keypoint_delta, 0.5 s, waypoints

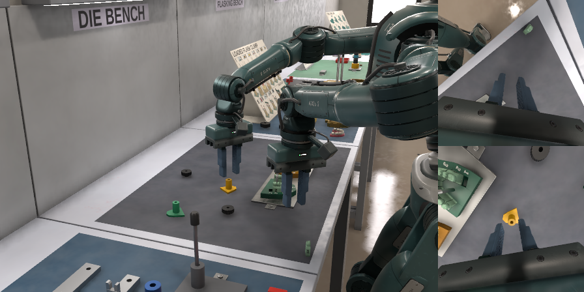R 23 439 1085, 0 100 0, -85 0 -52, 28. L 152 419 871, -1 100 0, -95 -1 -32, 22. Base. Camera 1355, 0 33 95, 100 1 0

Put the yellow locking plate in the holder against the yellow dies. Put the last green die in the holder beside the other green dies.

R500503500498500499498500499 L508522420529500472471500527 B500500500
